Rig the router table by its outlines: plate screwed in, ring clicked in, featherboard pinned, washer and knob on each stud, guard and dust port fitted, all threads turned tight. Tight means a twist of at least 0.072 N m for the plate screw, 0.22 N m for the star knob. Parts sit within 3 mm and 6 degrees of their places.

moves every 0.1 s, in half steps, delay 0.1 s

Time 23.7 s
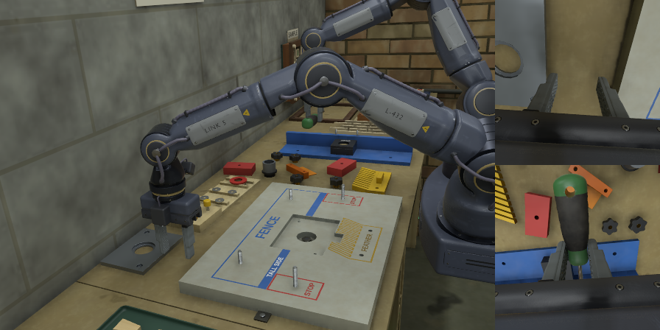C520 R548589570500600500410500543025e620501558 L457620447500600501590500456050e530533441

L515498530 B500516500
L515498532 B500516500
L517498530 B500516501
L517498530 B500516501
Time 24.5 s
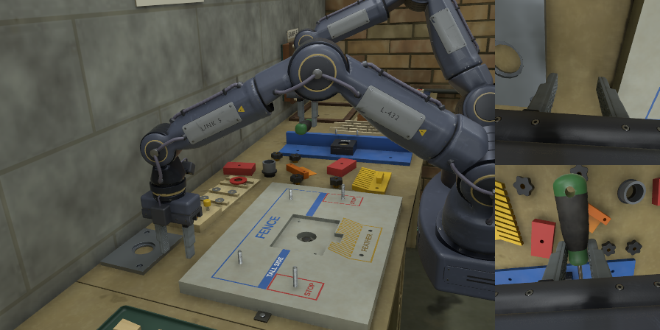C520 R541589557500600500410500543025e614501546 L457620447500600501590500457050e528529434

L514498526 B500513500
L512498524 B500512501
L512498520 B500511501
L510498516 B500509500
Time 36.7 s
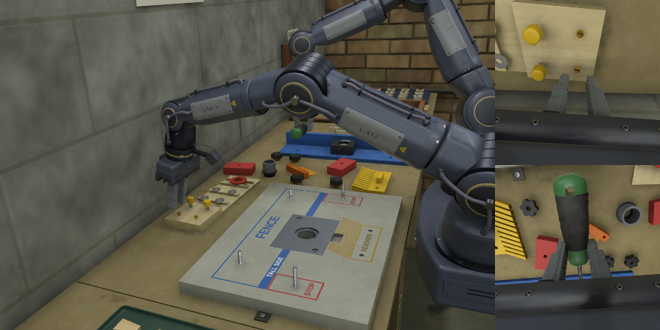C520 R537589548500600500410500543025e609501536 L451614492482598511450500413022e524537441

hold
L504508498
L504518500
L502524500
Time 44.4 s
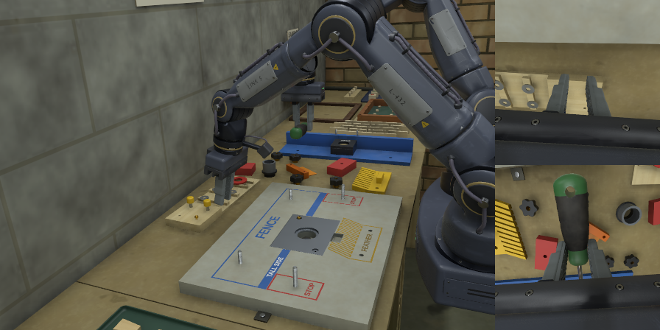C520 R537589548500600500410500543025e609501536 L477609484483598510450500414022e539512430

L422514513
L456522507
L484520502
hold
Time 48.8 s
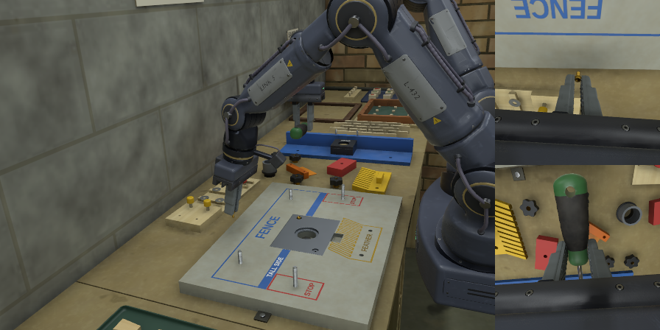C520 R537589548500600500410500543025e609501536 L487609468482598511450500414008e543506421

L595498434500502498500
L595498432
L595500434498502500500
L593504436498502500500
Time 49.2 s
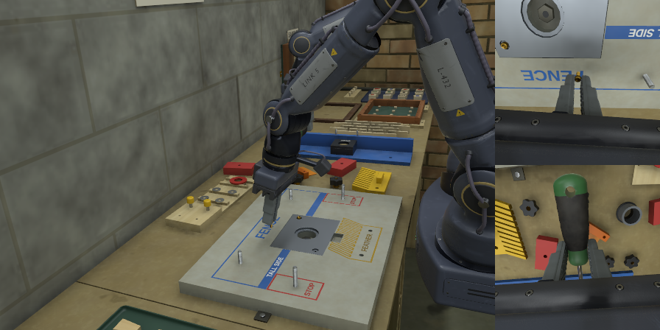C520 R537589548500600500410500543025e609501537 L507609454482598511449500414008e556497409

L585508442
L573514449
L547520467
L520522484
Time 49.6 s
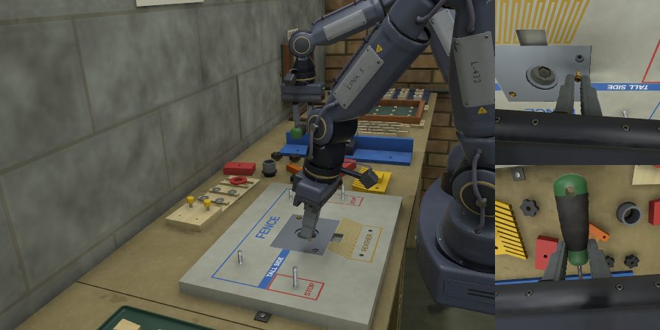C520 R537589548500600500410500543025e609501537 L524612442482598511448500414008e567493399

L508514494
hold
hold
L500506500
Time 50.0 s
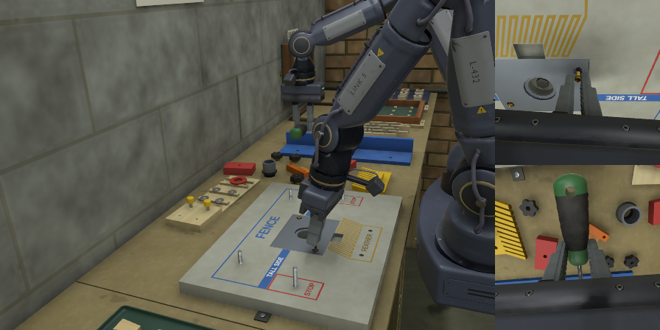C520 R537589548500600500410500543025e609501537 L525614441482598510448500414008e566494400

L500514500502502500500
L500514500
L502510500500500500500
L502508500
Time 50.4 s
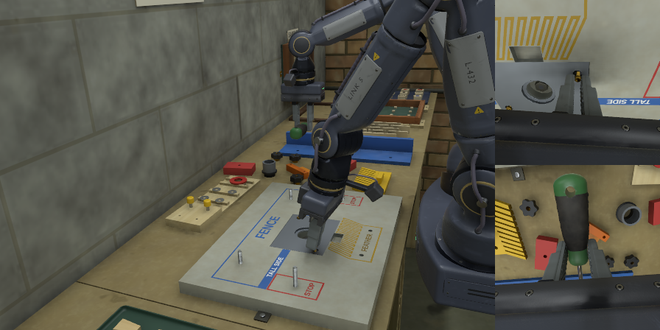C520 R537589548500600500410500543025e609501537 L525617441483598511448500415008e564494401

L502512500
hold
hold
hold
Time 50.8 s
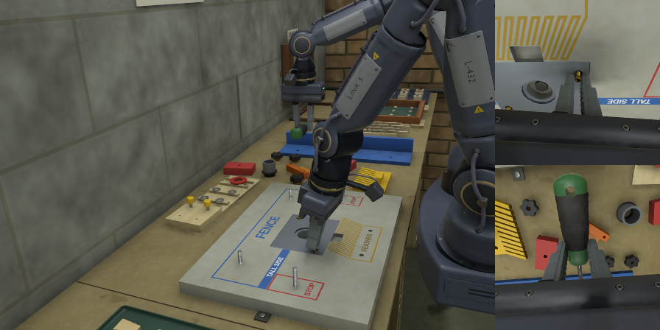C520 R537589548500600500410500543025e609501537 L525617441482598511448500415008e564494402

L502504498
L502494498
L502480498
L502480500
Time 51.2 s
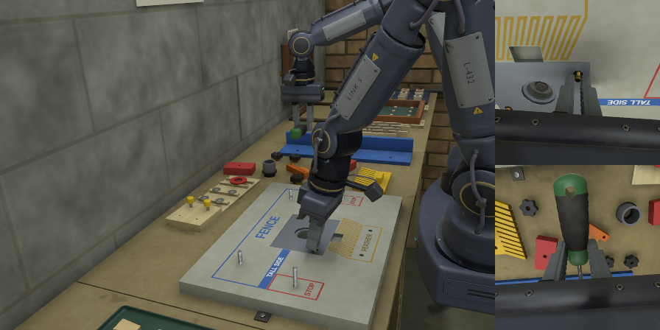C520 R537589548500600500410500543025e609501537 L525616441483598511448500415008e564494402

L502488500
hold
hold
L502496500504500504500
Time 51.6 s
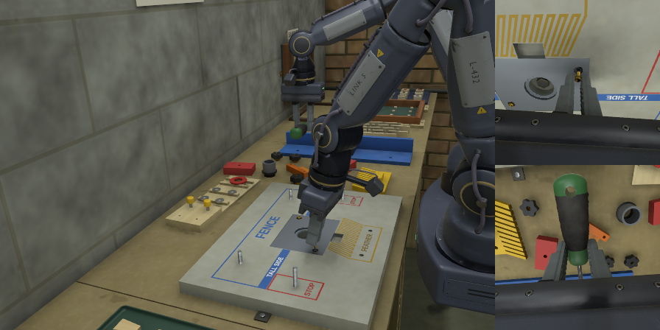C520 R537589548500600500410500543025e609501537 L525614441483598511448500415008e566494400

L502494500508500506500
hold
L500498498502500502500
L500500500
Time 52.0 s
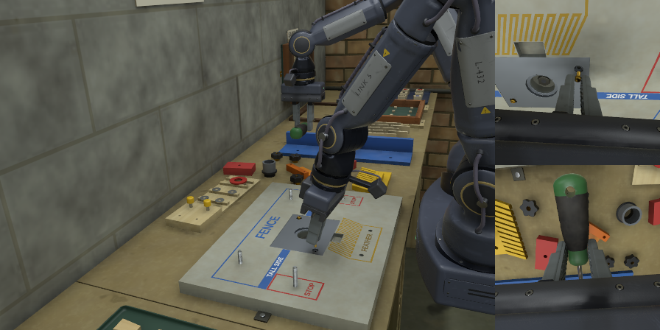C520 R537589548500600500410500543025e609501537 L525614441480597514448502415008e568493398

hold
hold
L502508498
L504518498
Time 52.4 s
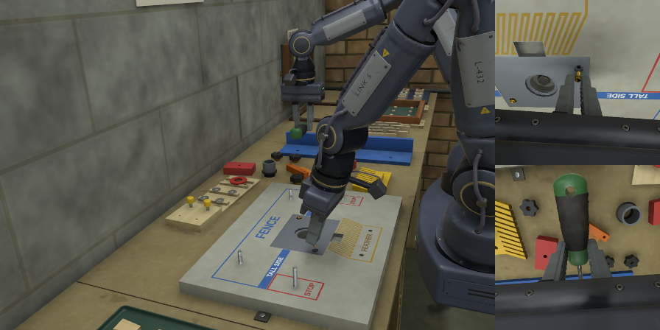C520 R537589548500600500410500543025e609501537 L525614441480597515448502415008e567493398

L504518500
L502510500
L502508500
L502506498
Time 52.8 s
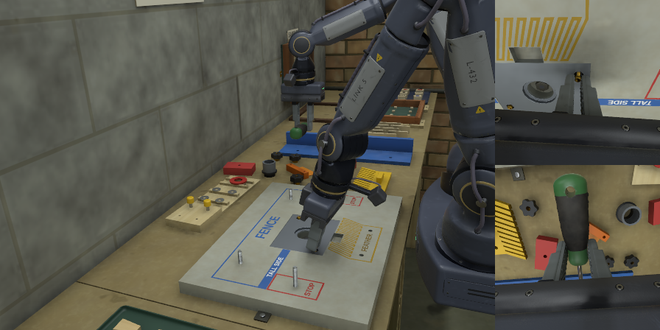C520 R537589548500600500410500543025e609501537 L525618441480597514448502415008e565494401

L502504498
hold
hold
L500500500500500500510
hold
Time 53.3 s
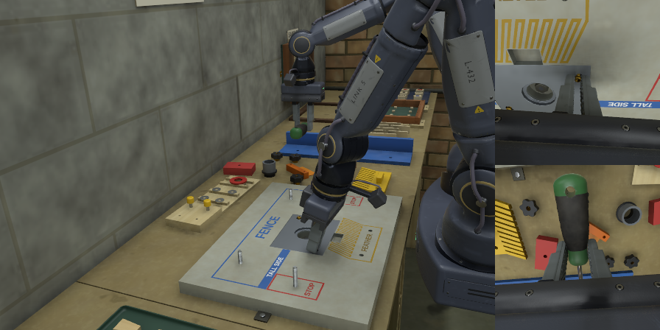C520 R537589548500600500410500543025e609501537 L525618441480597515448502415008e564494402

hold
L502500498
hold
hold
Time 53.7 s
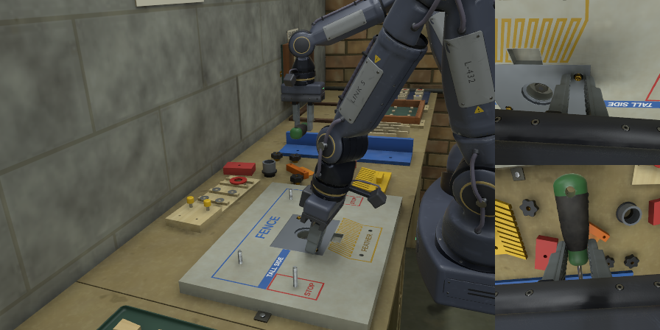C520 R537589548500600500410500543025e609501537 L525618441480597515448502415018e564494402

R502490498
R502474496 L502498500
R498458476494500504500
R493450444484500508500 L502494500
R490454414474500512500 L502488498
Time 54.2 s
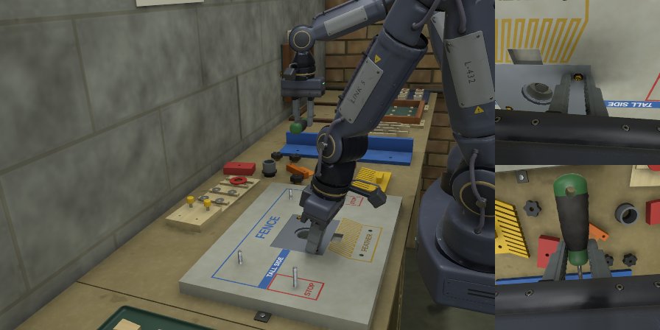C520 R537584546499600498410500543025e611500536 L525618441480597514448502415018e564494402

R486464388466500515500 L500478498
R484472374462502517500 L502456506502500498532
R482476368462502517500 L508424516508500490500
R484480370462500517500 L513404530516500482500
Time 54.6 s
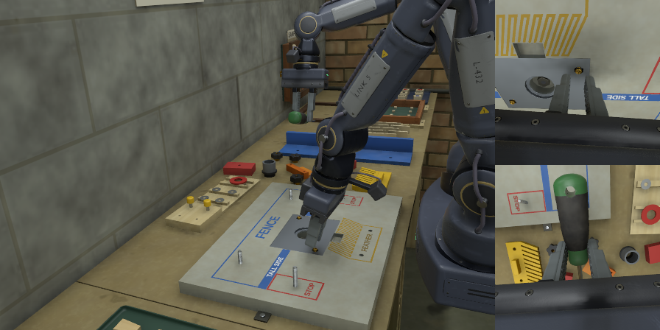C520 R533576523488596475410500543025e615498535 L525613441480597515448503415018e568493397

R484484370460500519500 L519396546525500472500
R484490378462502517500 L523394560533500467500
R484496388464502515500 L527392568537500463500
R489506418474500514500 L527396566537500463500
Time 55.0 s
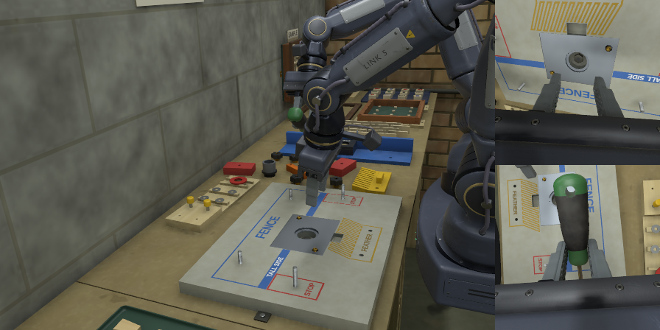C520 R529573495476583449410501544025e616498534 L529591451498595532451527417049e579493387

R495518456486500508500 L525396568539500463500
R498518484 L523408562537500465500
R502508494498500502500 L519430552531500471500
L513462536522500480500
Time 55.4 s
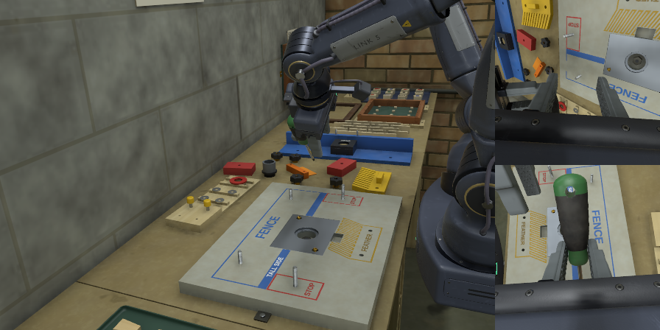C520 R527576483471574439410501544025e613499535 L534569465523580556463560429050e578493387

L508494518512500488500
R502500502 L504510506
hold
hold
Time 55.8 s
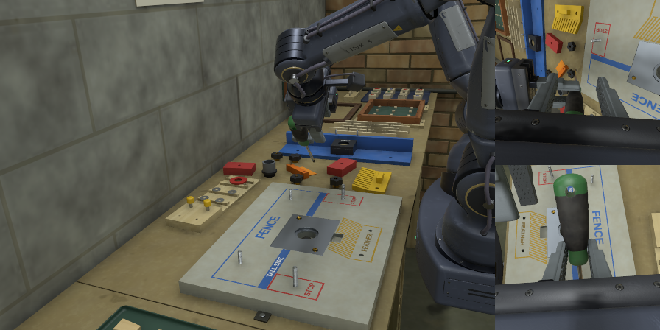C520 R527576483471574439410500544025e613499536 L536565470531571563469570436050e576493389

hold
L496504508
L488508518
L475512528
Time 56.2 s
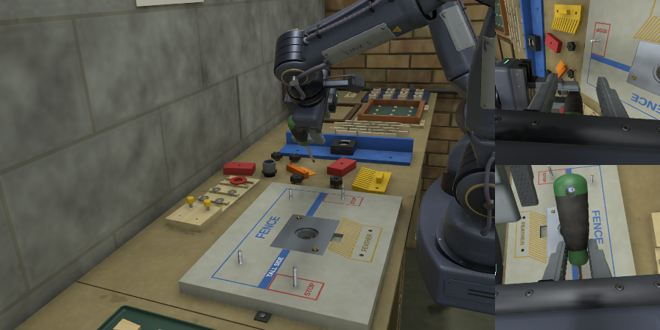C520 R527576483471574439410500544025e613499536 L535566470531571563469570436050e575493390

L469514533
L471512529
L476508524
L480504518
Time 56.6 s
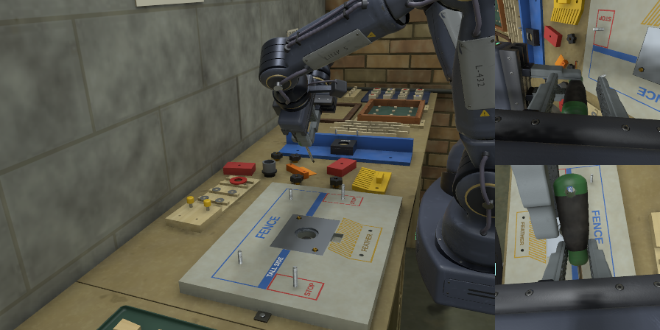C520 R527576483471574439410500544025e613499536 L529569477531571563469570436050e567494396

L484502514
L492500506
hold
hold
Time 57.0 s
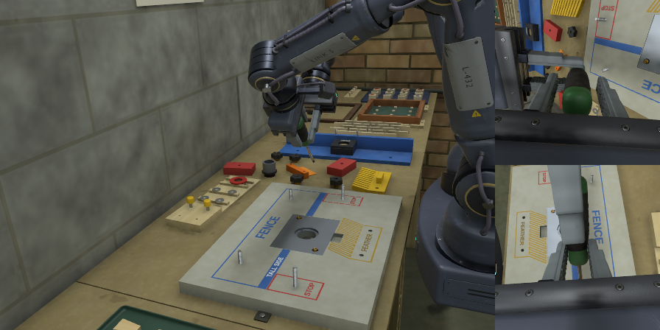C520 R527576483471574439410500544025e613499536 L525570480531571563469570436050e563495399

L502498500500500502460
L502498500500500502460
L502500500500500500460
hold
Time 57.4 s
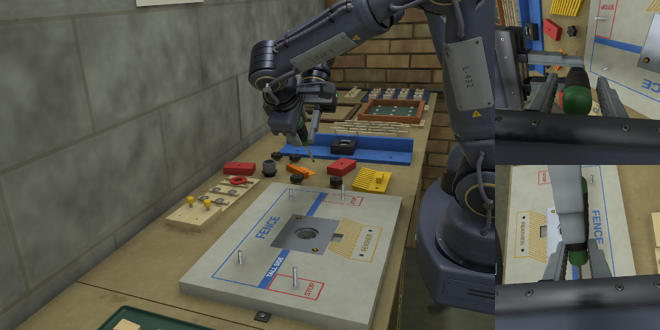C520 R527576483471574439410500544025e613499536 L525570480530571563469570436050e563495398

hold
L502498500500500500462
hold
hold
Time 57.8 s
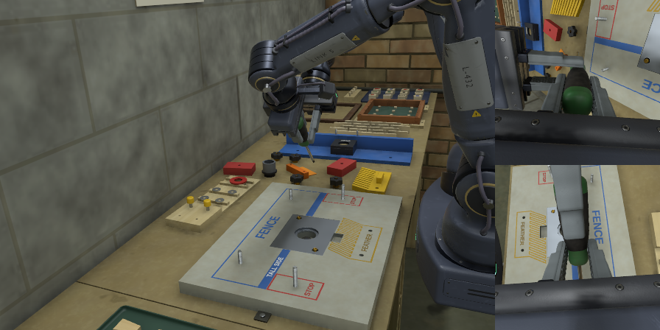C520 R527576483471574439410500544025e613499536 L525570480531571563469570436029e563495399

hold
hold
hold
hold
R502498500500500500523
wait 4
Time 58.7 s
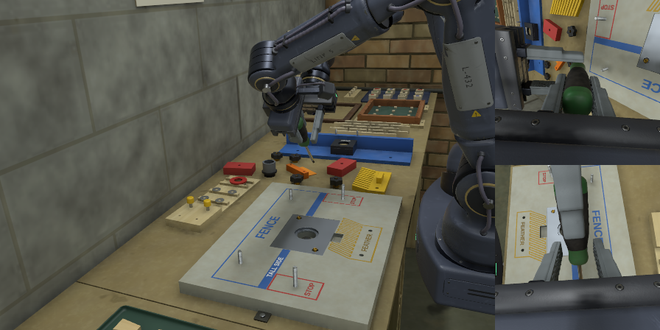C520 R527576483471574439410501544047e613499536 L525570480530571563469570436029e563495399

hold
R504492504
R508482512
R516468526
R521450540
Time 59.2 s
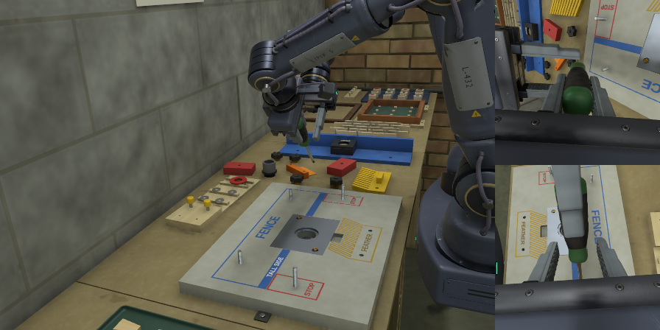C520 R527574485471574439410501544048e614499536 L525570480530571563469570436029e563495399

R527452554
R533470569
R537496575 L500500498496492502500
R539514579 L496502498488478506500
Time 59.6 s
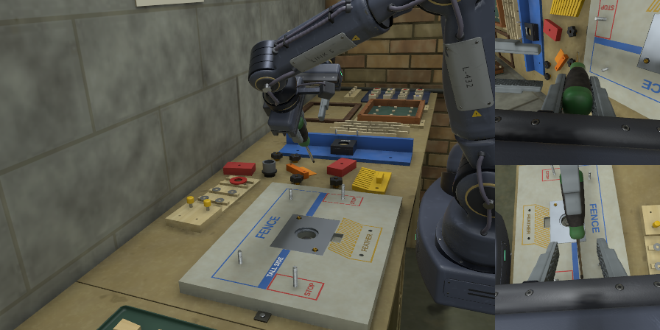C520 R533566496471574439410500544048e624497536 L525570480530571563469570436029e563495399

R533520565 L494504496478460508500
R523514540 L490506492468444505500
R514508524 L490508488462438503500
R508504514 L490508486460434499500
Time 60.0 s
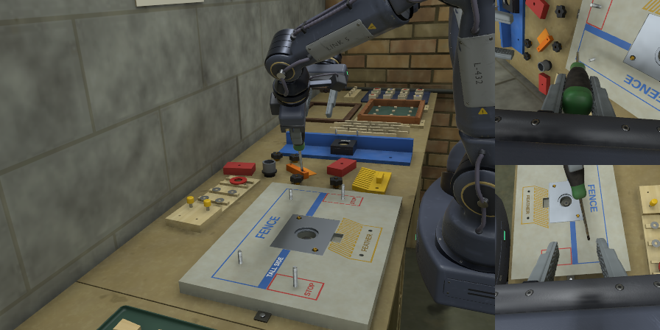C520 R539569510471574439410500544048e629497538 L524571479510582556487557419029e570493396

L492506486460432495500
L494506486460430491500
L496508484460422483500
L500508482458416475500
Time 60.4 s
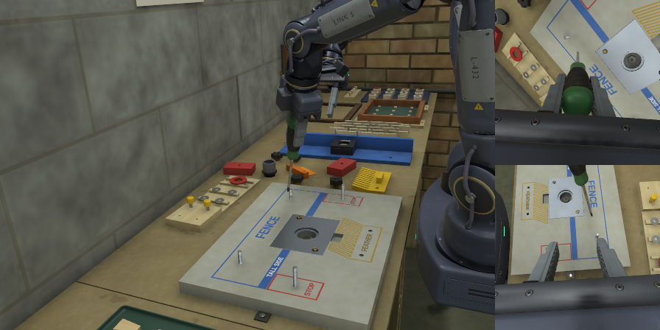C520 R540570512471574439410501544048e629497538 L521573476491595528532530410029e572492401

L502504486468434477500
L504502490480456484500
L504500494492478492500
hold
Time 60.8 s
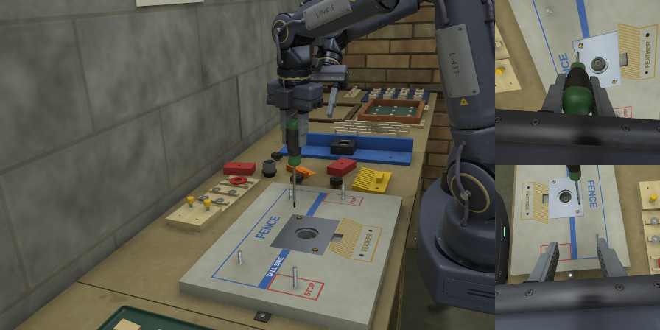C520 R540570512471574439410501544048e629497538 L521574474499600501574501433029e568492414

hold
hold
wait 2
R500500498
hold
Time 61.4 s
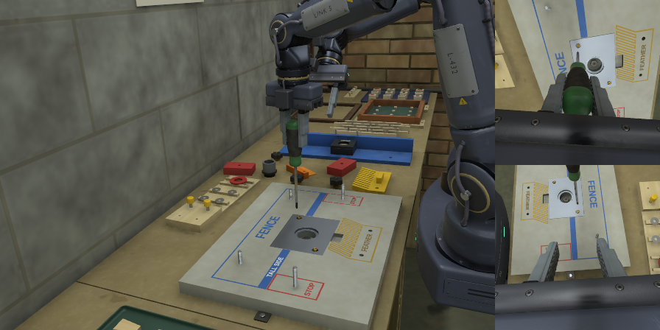C520 R540570512471574439410501544048e629497538 L521574474500600500576500435029e568492415

hold
hold
L506510500500492500500
L508520502502486500500
L508522504502484500500
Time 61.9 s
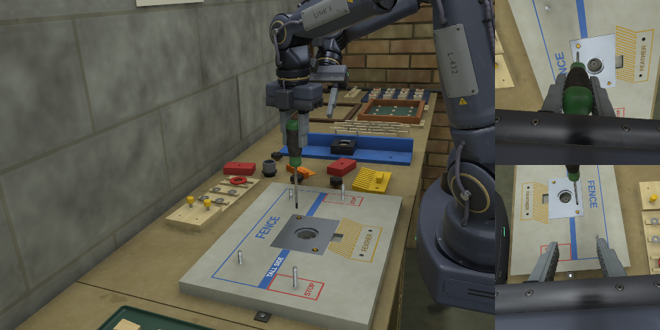C520 R540570512471574439410501544048e629497538 L522575474500600500578500437029e568492415

L506516504502484500500
L504510502500486500500
L502506502500486500500
L502506500
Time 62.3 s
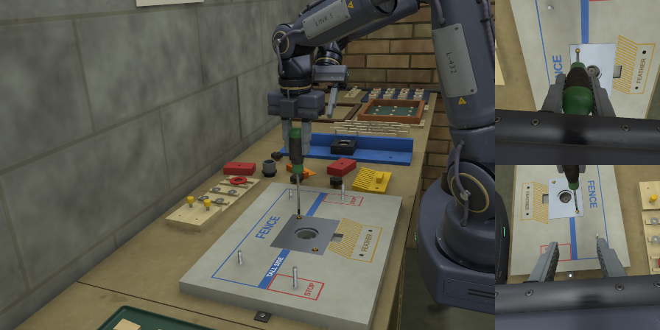C520 R540570512471574439410501544048e629497538 L523579475500600501585500447029e568492417

L502508498
L502508498
L502508498500508500500
L502504498500546500500
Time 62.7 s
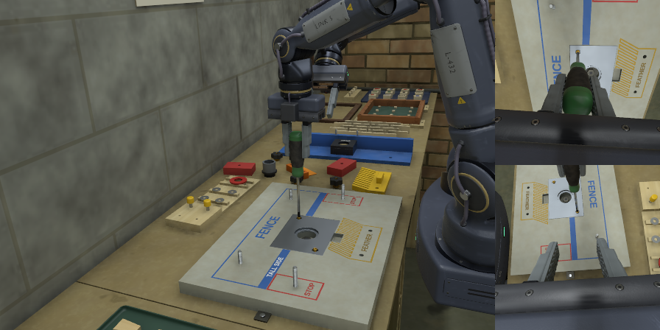C520 R540570512471574439410501544048e629497538 L523581475500600501587500450029e568493417

L502504498500586500500
L500506498500604500500
L500506498500608500500
L502506500500610500500
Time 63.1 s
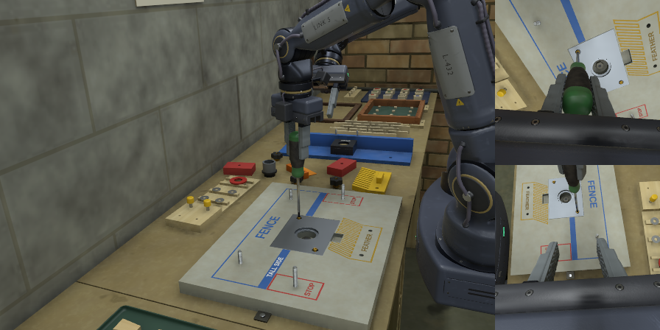C520 R540570512471574439410501544048e629497538 L523581475500600501549501413029e565493416

L502506500500610500500
L502506498500612500500
L502506498500610500500
L502506498500612500500
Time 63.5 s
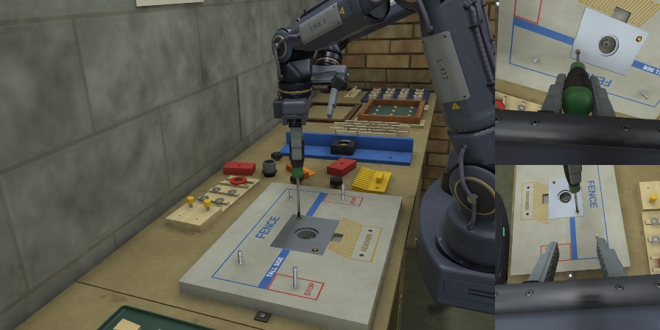C520 R540570512471574439410501544048e629497538 L523581475501600500470500405029e562494414

L502506498500610500500
L502506498500610500500
L502506498500610500500
L502506498500610500500
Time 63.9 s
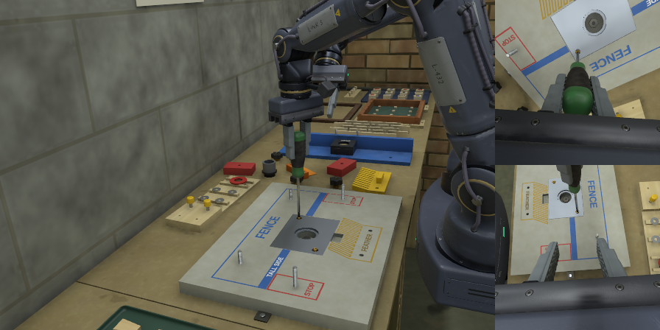C520 R540570512471574439410501544048e629497538 L523582475500600499409500459029e559496412

L502506498500610500500
L502506498500608500500
L502506498500612500500
L502506498500610500500
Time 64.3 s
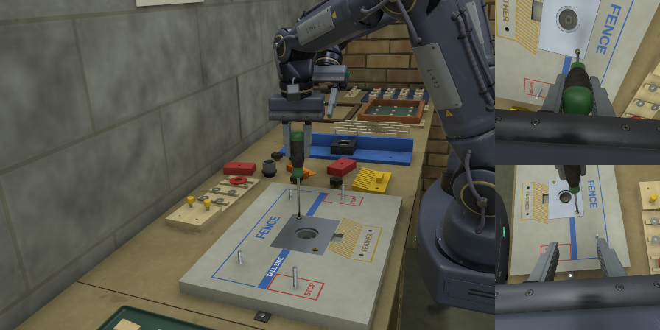C520 R540570512471574439410501544048e629497538 L523582475500600499408500538029e556497410

L502506498500610500500
L500506496500612498500
L500506496500612498500
L502506496500608500500
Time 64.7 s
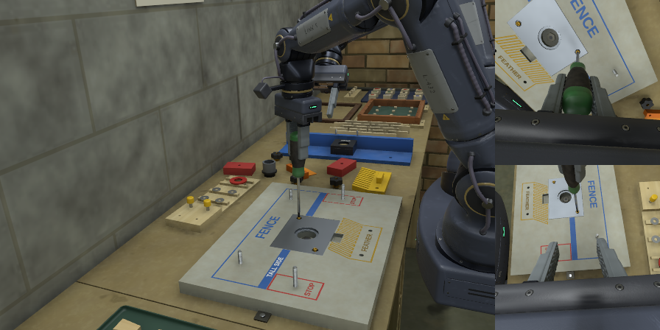C520 R540570512471574439410501544048e629497538 L523582475499600499466501594029e553499407

L502506498500610500500
L502506498500612500500
L500506496500604500500
L500506496502566500500
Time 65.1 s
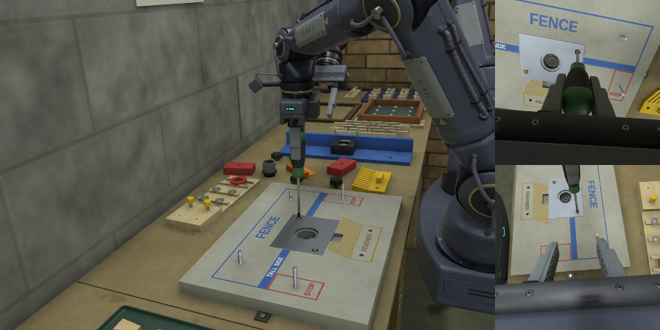C520 R540570512471574439410501544048e629497538 L523582475499600500545501589029e550501405

L502506498500522500500
hold
L502506498500502500500
hold
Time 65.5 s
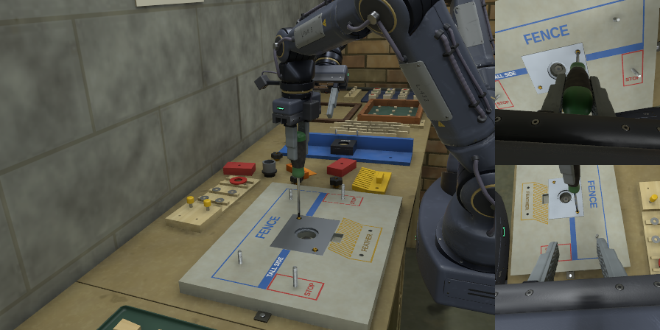C520 R540570512471574439410501544048e629497538 L523582475499600500568501573029e549501404

hold
L502496498
L502488498500492500500
L502488498500452500500
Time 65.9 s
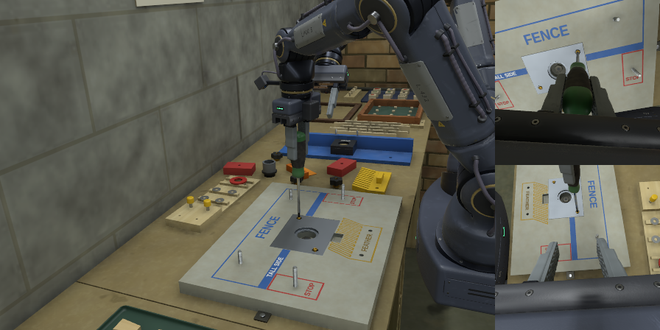C520 R540570512471574439410501544048e629497538 L523582475499600500569500572029e549501404

L502494500500410500500
L502498500500392500500
L502498500500386500500
L502498500500388500500
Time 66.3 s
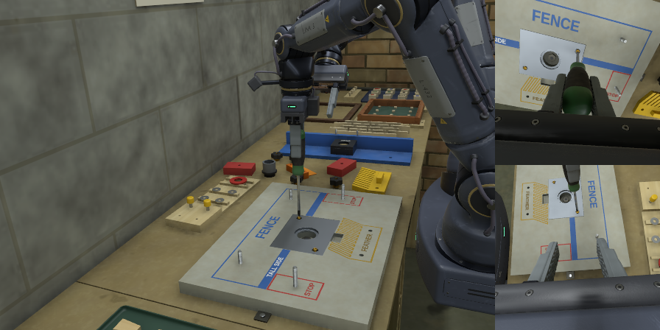C520 R540570512471574439410501544048e629497538 L523580475499600500519500598029e552500405

L502498498500386502500
L502498498500388502500
L502498500500386500500
L500498500500386500500
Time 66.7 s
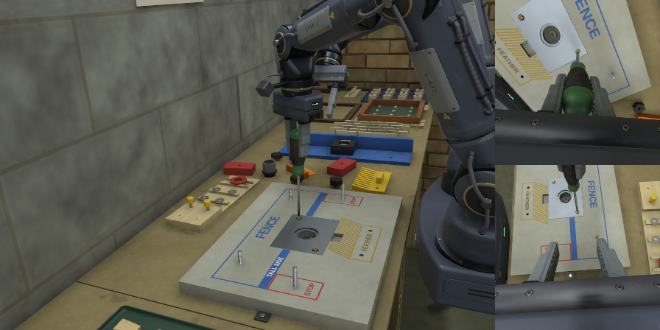C520 R540570512471574439410501544048e629497538 L523580475499600499439500579029e555498408

L500498500500386500500
L502498500500388500500
L502498498500386500500
L502500498500388500500
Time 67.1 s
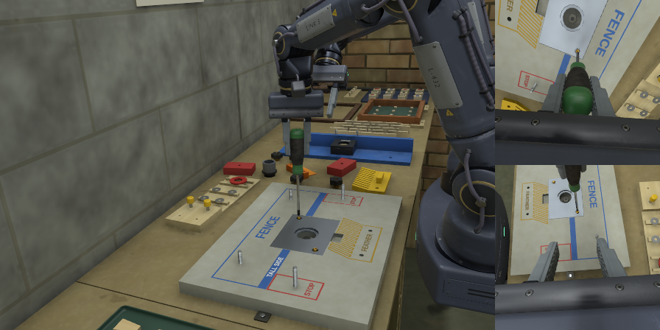C520 R540570512471574439410501544048e629497538 L523580475500600499400500505029e558496410

L502500498500386500500
L502498498500388500500
L500498498500386500500
L500498498500388500500
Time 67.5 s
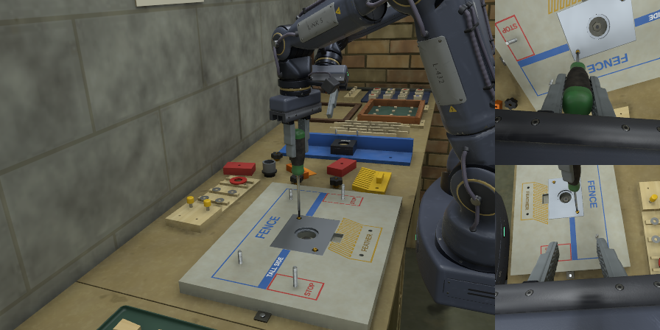C520 R540570512471574439410501544048e629497538 L523580475501600499431500428029e561495412

L500498498500386500500
L502498498500388502500
L502498498500388502500
L502498498502388500500
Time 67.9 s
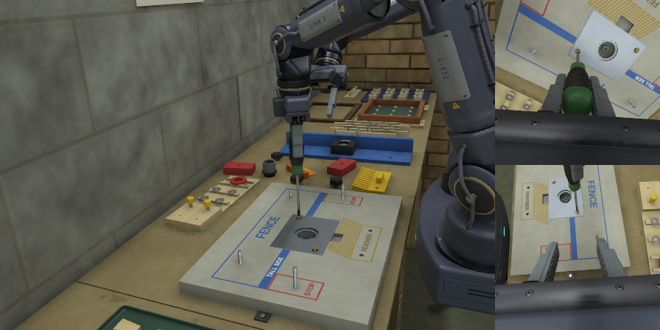C520 R540570512471574439410501544048e629497538 L523580475501600500509500400029e564494414

L502500498502396500500
L502508498500434500500
L502514498500486500500
L502510500500544500500
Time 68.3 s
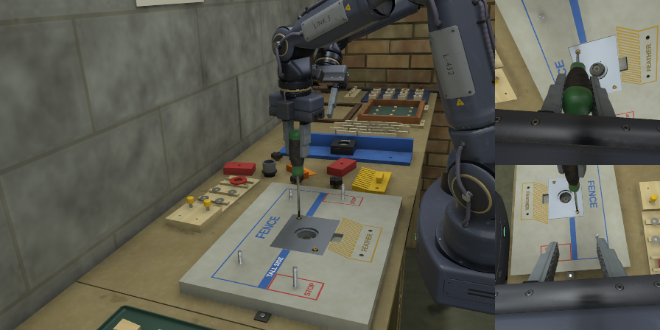C520 R540570512471574439410501544048e629497538 L523581475500600501572500430029e566493416

L502506500500590500500
L502506498500610500500
L502506498500614500500
L502506498500612500500
